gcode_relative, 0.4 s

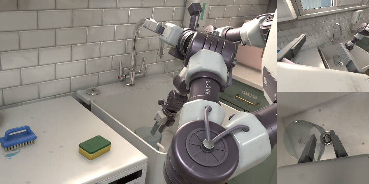R 400 -533 143, 31 -20 -93, -70 -71 -8, 43. L 429 -67 740, 43 -90 -7, -85 -38 -37, 104. Camera 434 815 942, 5 -91 -41, -99 -10 11

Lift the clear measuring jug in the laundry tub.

T1 G91 G1 X0.7 Y-1.0 Z-18.2 A0.1 B0.1 C-0.1 S38.0
